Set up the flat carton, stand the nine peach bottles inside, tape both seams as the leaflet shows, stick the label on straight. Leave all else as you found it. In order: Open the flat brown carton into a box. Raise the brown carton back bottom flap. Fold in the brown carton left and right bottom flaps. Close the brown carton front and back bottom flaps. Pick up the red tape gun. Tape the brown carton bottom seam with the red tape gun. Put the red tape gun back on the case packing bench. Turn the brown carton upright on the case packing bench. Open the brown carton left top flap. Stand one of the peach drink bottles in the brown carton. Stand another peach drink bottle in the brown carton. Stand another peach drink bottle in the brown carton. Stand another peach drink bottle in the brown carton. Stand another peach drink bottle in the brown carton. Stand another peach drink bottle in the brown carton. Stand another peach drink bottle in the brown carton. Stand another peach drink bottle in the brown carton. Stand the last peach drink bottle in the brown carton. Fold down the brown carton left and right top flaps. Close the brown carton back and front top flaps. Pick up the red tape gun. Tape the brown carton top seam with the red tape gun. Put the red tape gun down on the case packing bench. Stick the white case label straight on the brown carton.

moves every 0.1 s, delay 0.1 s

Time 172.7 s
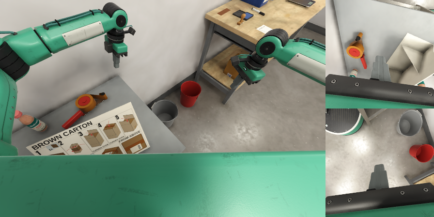C560 R581626352487599499466496594000e652572284 L447621384476596484565504424000e393565328 E499559

L536471515503504498500
L516486506
hold
hold
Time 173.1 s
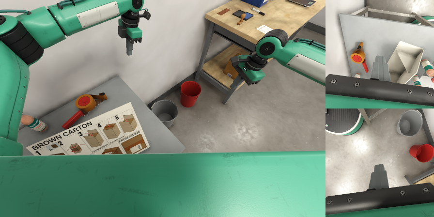C560 R581627352487599499466496594000e651572284 L461610391477597489561505421000e405557333 E499559

hold
hold
B500500501
B499502508
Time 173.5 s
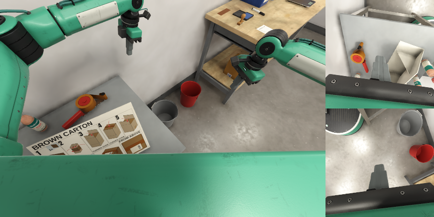C560 R581626352487599499466496594000e652572284 L462610391478597489561505421000e405557333 E499559

B497506522
B495509537
B493512549
B491515559
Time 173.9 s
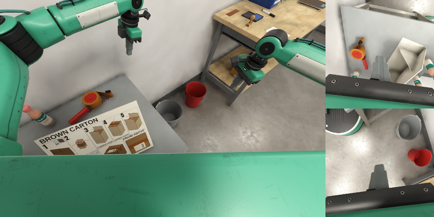C560 R580627352487599499466496594000e651572284 L461610390477597489561505421000e403557333 E499559

B490517566
B490517569
B490517568
B490516563
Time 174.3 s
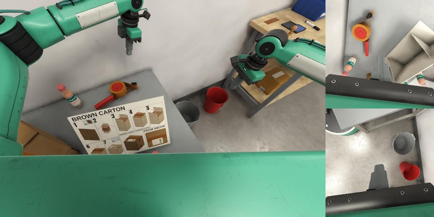C560 R581626352487599499466496594000e652572284 L461610390478597489561505421000e405557333 E499559

B492514555
B494511544
B496507530
B498503514
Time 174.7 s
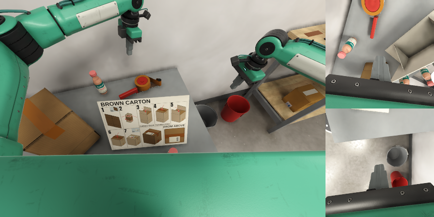C560 R582626352487599499466497594000e653572285 L462610391478597489561505421000e406557333 E499559

B500503509
B500506519
B499510534
B499514548
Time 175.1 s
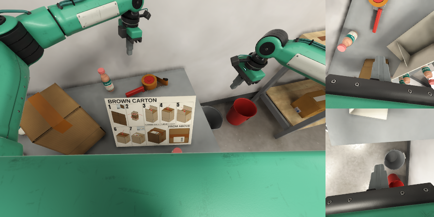C560 R581627352487599499466496594000e650572284 L461610391477597489561505421000e403557333 E499559

B499518559
B498519565
B498520568
B498519567
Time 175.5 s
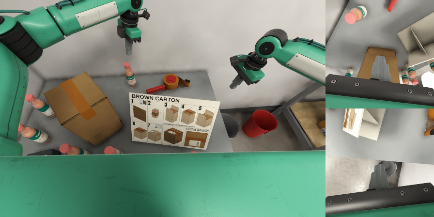C560 R581626352487599499466497594000e652572284 L461611390478597489561505421000e405557332 E499559

B498518561
B499515552
B500512541
B500507526
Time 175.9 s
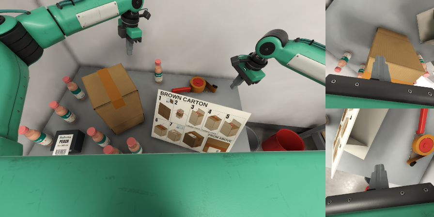C560 R581626352487599499466497594000e653572284 L462610391478597489561505421000e405557333 E499559

B500503512
B501503511
B502506522
B504510537
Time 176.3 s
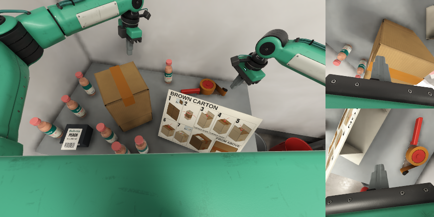C560 R581626352487599499466496594000e652572284 L462610391478597489561505421000e404557333 E499559

B506514551
B507517560
B507518566
B506518569
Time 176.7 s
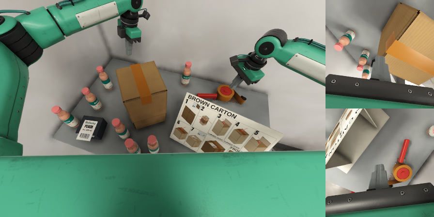C560 R581626352487599499466497594000e652572285 L461611391478597489561505421000e404557333 E499559

B506518567
B506517562
B506514553
B504511541
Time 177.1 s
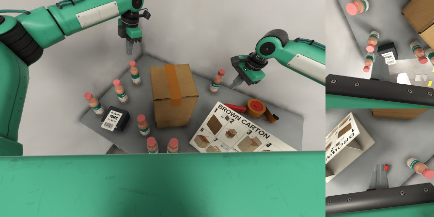C560 R581626352487599499466496594000e652572284 L462610390478597489561505421000e405557333 E499559

B503507526
B501503511
hold
hold
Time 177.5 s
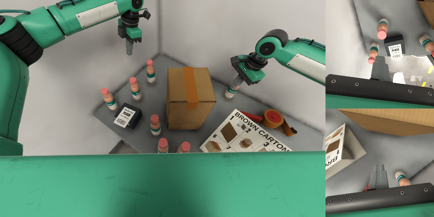C560 R582626352487599499466497594000e653572284 L462611390478597489561505421000e406557333 E499559

hold
hold
hold
hold
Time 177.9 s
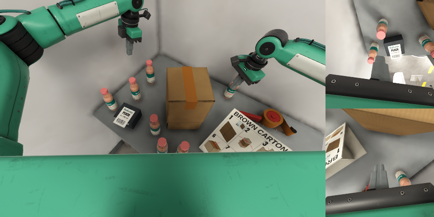C560 R581626352487599499466496594000e652572284 L461610391478597489561505421000e405557333 E499559

hold
hold
hold
R493519498509506498500 L513509481506508498500
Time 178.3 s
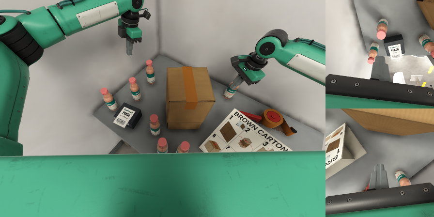C560 R581626352487599499466496594000e652572284 L462610391478597489561505421000e405557333 E499559

R487536496517512497500 L527518462512515495500
R479530490520513498500 L532520454515518495500
R472512486521513499500 L532519454515518496500
R471488486521513500500 L532521456515518496500e495511497
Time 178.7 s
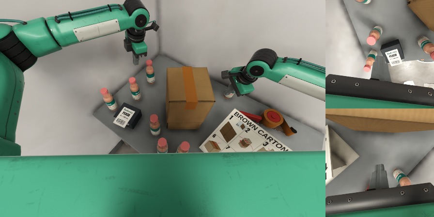C560 R576637351492598520479478595000e653576281 L471617378482598507546515412000e399561330 E499559

R474473488520512501500 L532522457514517497500e502510500
R479485490516509501500 L533521457515517499500
R485504492511506501500 L533520456516517500500
R492508495506503500500 L533519456515517501500
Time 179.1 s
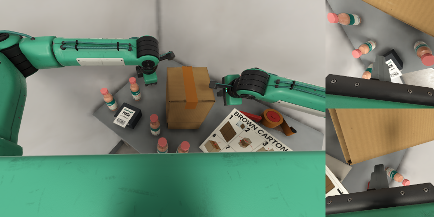C560 R566631346498587549495451587000e652580282 L486627359491594534522535409000e400565331 E499559

R495503497502501500500 L532517459514515501500
R491500498 L527511474509509500500
R485499499 L520503491503503500500
R484499499 L513500499
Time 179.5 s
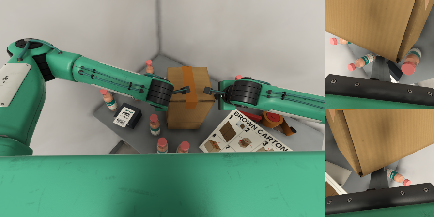C560 R562634345499585553498447585000e650584284 L500634344499585553502553415000e411572334 E499559

R488499499 L508499500
hold
hold
R494499497
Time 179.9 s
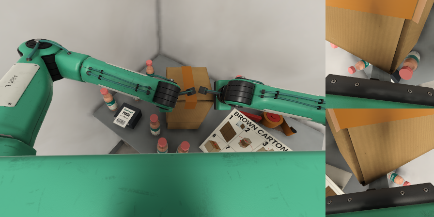C560 R559634345499585553498447585000e647586287 L503634343498585553502553415000e415572335 E499559

hold
R494498498 L504498499
R494493498 L504492499
R494486499499500500500 L503486499499500500500
R492481503494499500500 L502480502494499500500e498486502
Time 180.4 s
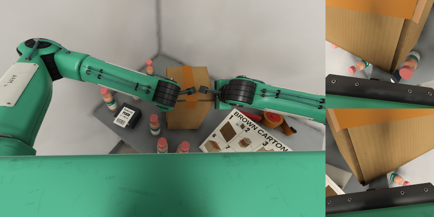C560 R559632345499585553498447585000e647585287 L503632343499585553502553415000e415572335 E499559

R491479508488497500500 L500478506489499499500
R490480512486497499500 L500479510486498499500
R490483514487497499500 L500483510486498499500
R492489508492498500500 L501489506492499499500
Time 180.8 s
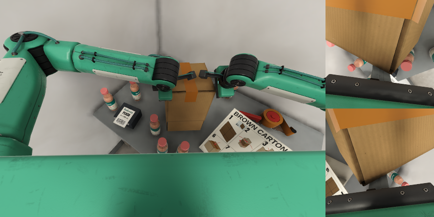C560 R558625350499593537496463593000e645582294 L502625347497593537505537407000e412567335 E499559

L503494501
R495497497
R494498497500499500500
R494498498 L503498499500500499500
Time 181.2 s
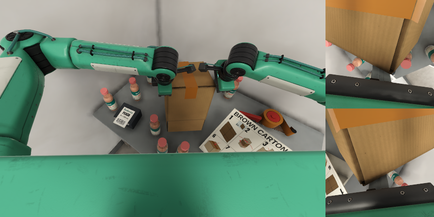C560 R557623351499594533495467594000e643581297 L502623348498594533506533406000e411566335 E499559

hold
R494498500499500500500 L503497500499500500500
R493495506494498500500 L502493505494499500500
R491491513489497499500 L501490510489498499500
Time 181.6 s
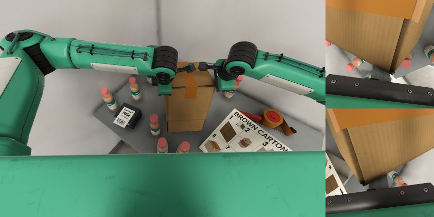C560 R557623351499595532495468595000e643580297 L502623348498595532506532405000e411566334 E499559

R489490518486496499500 L499490513486497498500
R489492519485496499500e479494527 L499492513485497498500
R490494517486497499500 L500494512485497498500
R491496514486497498500 L501496510486497498500
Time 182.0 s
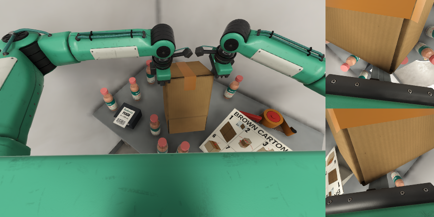C560 R556620360499600509489491599000e636578306 L501620353499600509511509401000e410566334 E499559

R491501511486497498500 L501500508486498497500
R491506511487497499500 L501506508487498497500
R491510516491498499500 L500510515491499499500
R490511523496499500500 L499511524496500500500
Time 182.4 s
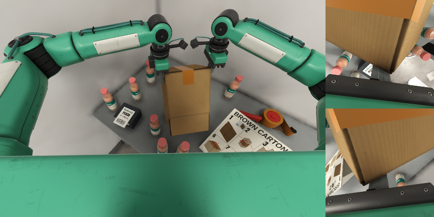C560 R554622367502599489486512598000e627578315 L500622358502599489515489402000e410570334 E499559

R489512534 L498512535498500499500e514500504
R487513544 L497513545500500499500e519501505
R486514548 L496515549e525504506
R486516546 L496517547e526505505
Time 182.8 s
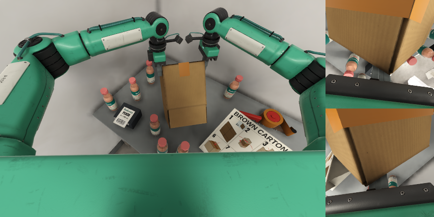C560 R552628384502599485486515598000e616579322 L497628375502599485515485402000e415571335 E499559

R487519539501499500500 L497520540e526506504
R488522530 L499523531
R490526520 L501526521
R492529512 L503529512
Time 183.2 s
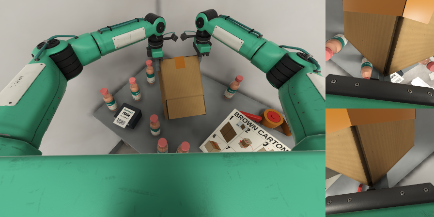C560 R549637400503599485485516598000e602580329 L494637391502599485516485402000e424574336 E499559

R493533504 L504533504
R494535499 L505536499
R494535495 L506535496
R494533494 L506532494
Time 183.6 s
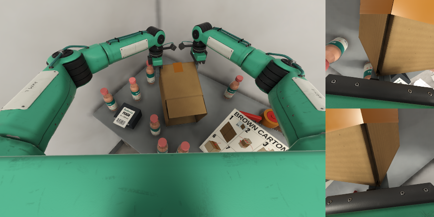C560 R549652402502599485485515598000e596586330 L494653394502599486515486402000e429581335 E499559

R494529495e490511499 L506529495e513513497
R495524496 L505523497
R499512498 L500511497
R504500500 L494500496
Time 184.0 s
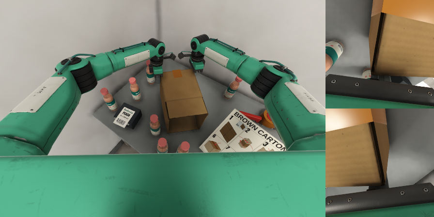C560 R549664401502599485485515598000e594592329 L494664392502599486515486402000e431587333 E499559

R510487501 L488488497
R512477501 L486477498
R508471500 L490470498
R505468499 L494468498
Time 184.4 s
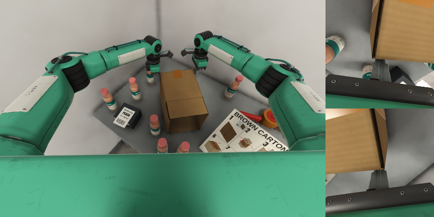C560 R553658401502599486485514598000e597590328 L490658392502599487515486402000e425585333 E499559

R503468499 L495468498e494483504
R503470499 L496471498
R501482499 L497481499
R500493499
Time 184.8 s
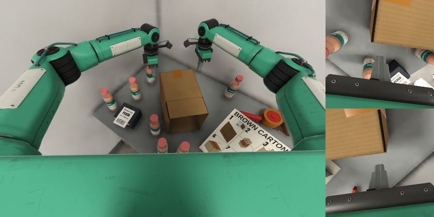C560 R555645402502599486485514598000e601585329 L488645392502599487515487402000e420578334 E499559

hold
hold
L500499498
hold
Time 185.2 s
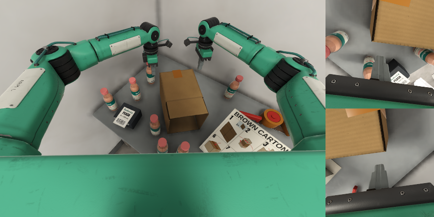C560 R555645402502599486485514598000e601584328 L488645391502599486515486402000e420578334 E499559

L499498498
R499498499
hold
hold
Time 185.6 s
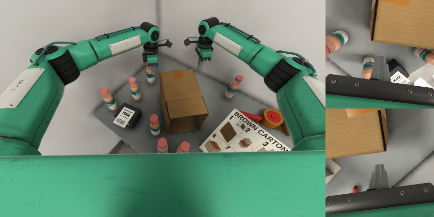C560 R555645402502599486485514598000e601584329 L488645391502599486515486402000e420578334 E499559

R499499498
hold
R502492488501501500500e509496498 L495487492500500500540
R505480470502502500500 L487466481500500500540
R507471457503503500500 L481450473500500500540
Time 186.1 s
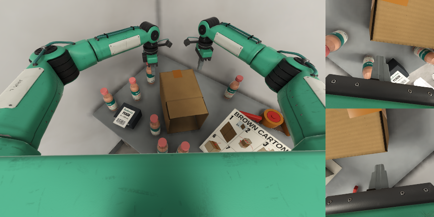C560 R555644401502599486485514598000e604583328 L488644391502599486515486402000e418577334 E499559

R508469453503503500500 L479445470500500500540e467476494
R508470454503503500500 L479447471500500500540e470476493
R508471455502503500500 L480447472499500500529e473477492
R507470455502503501500 L484460478499500500500e480483493
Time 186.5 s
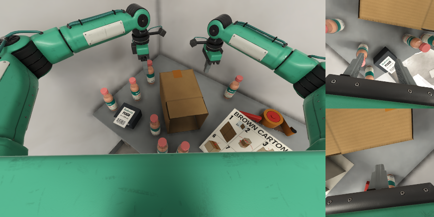C560 R558631381502600492490508599000e622581318 L479621379502599487515487402079e402567332 E499559

R507469455502503501500 L492481490
R508470454502503500500
R508470455502504500500 L500499499
R508470454502503501500e523486478
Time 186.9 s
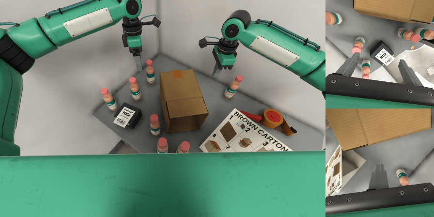C560 R561620364501600496494504600000e635577308 L475610374502599487515487402088e397562330 E499559

R508470453502503501500
R506477463502503500500
R502488482
R499497496499500500500
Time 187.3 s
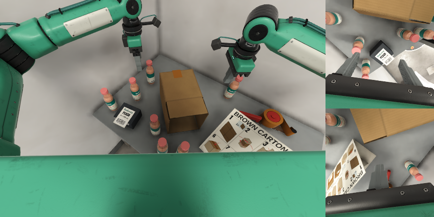C560 R565607344500600501499499600000e644571298 L475610374502599486515486402088e396562330 E499559

hold
hold
hold
hold
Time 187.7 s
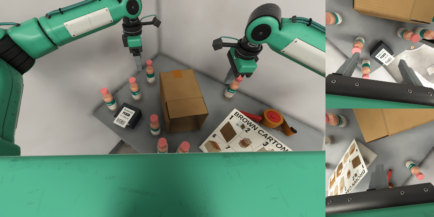C560 R565606343500600500499500600000e644571298 L475610374502599486515486402088e397562329 E499559

B497495493
B493487482
B488479470
B482471458
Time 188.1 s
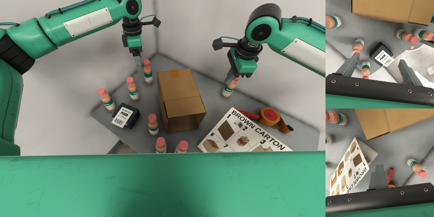C560 R566606342501600500499500600000e646571297 L476611373503599486515486402088e399562329 E499559

B478464447
R503499497 B474458438
B471454432
B469452428
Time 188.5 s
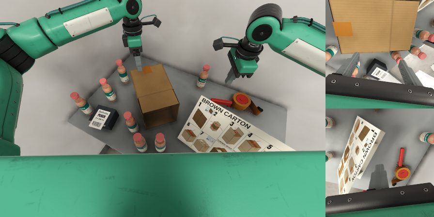C560 R565606342500600500499500600000e645571297 L476610373503599486515486402088e397562329 E499559

B468451426
B468451426
B470453429
B472456434
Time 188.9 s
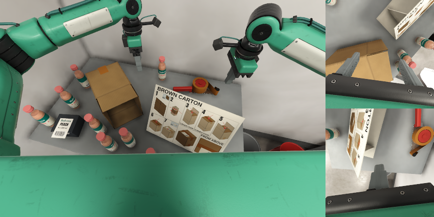C560 R565606342500600500499500600000e644571297 L475610373502599486515486402088e396562329 E499559

B475460441
B480467450
B485474461
B489482473
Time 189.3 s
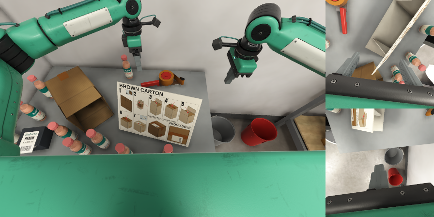C560 R564606343500600500499500600000e642571299 L474610374502599486515486402088e395562330 E499559

B494491487
hold
hold
hold
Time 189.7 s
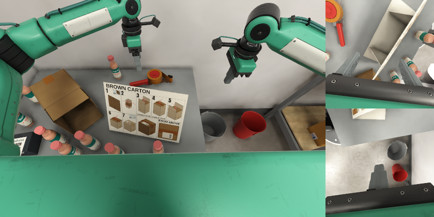C560 R564606343500600500499500600000e642571299 L474610374502599486515486402088e395562330 E499559

hold
hold
hold
hold
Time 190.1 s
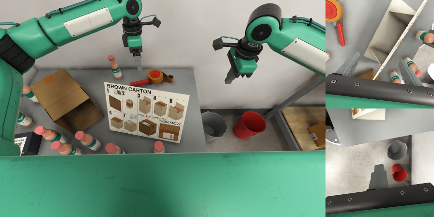C560 R565606343500600500499500600000e644571298 L475610373502599486515486402088e396562329 E499559

hold
hold
hold
E509497
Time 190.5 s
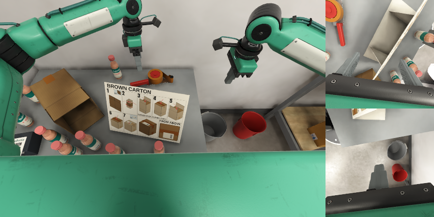C560 R565606343500600500499500600000e644571298 L475610374502599486515486402088e397562329 E499559

E534490
E568480
E600470
E619464
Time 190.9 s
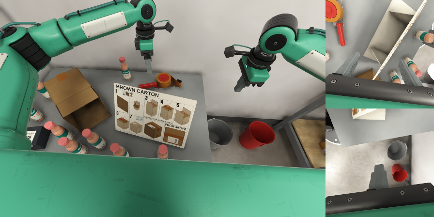C558 R573607337500600500507500600000e648571286 L486611375501599486507486401088e404563337 E503558

E622463
E608467
E578476
hold
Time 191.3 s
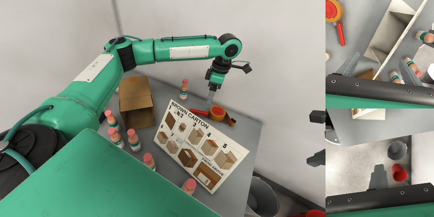C549 R616609282500600500558500581000e653574199 L562613360494599488454486412088e472565371 E535548

hold
hold
hold
hold
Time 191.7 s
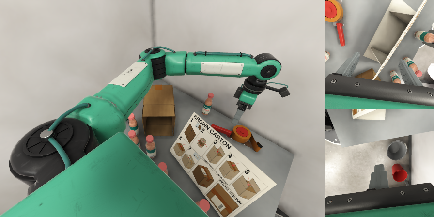C546 R622610264500600500570500572000e646574177 L580614349492599489442486420088e493566373 E544546

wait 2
R498499500 L475509509512495500500
R498500501 L451519519523490500500
R496499501 L442521523527489498500
L442520523527489497500
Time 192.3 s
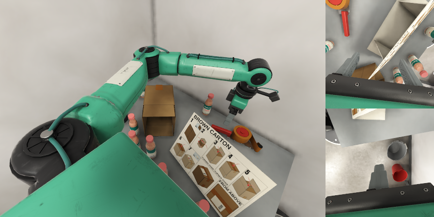C546 R621610264500600500570500571000e646575177 L569618353492600505448500415088e484565376 E544546

L444520522527489497500e462499506
L445520522526489496500
L446519521526490494500
L444519521527491493500
